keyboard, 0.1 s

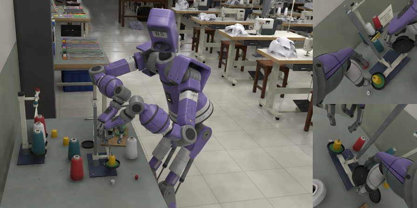R -203 856 1704, -1 100 3, -72 1 -69, 68, tips 16 5 124, 24 88 125, 6 88 125, -10 43 55. L -158 806 1530, 0 100 0, 100 0 -2, 42, tips 15 -18 124, 24 -75 125, 6 -75 126, -10 -40 66. Base. Camera 985, 2 37 93, 100 -6 0

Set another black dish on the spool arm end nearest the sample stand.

R> f9 x15 L> x1
